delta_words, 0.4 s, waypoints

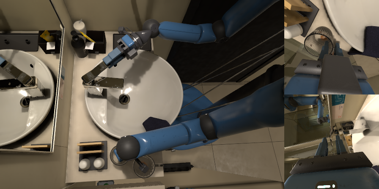R -83 663 352, -76 18 -62, 14 98 11, 28. L 2 829 23, 0 100 0, 85 0 53, 22. Camera 909, 7 95 32, 100 -8 0

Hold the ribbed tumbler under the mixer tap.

R right 1 away 1 tipaway 0 L right 1 down 13 tipaway 0
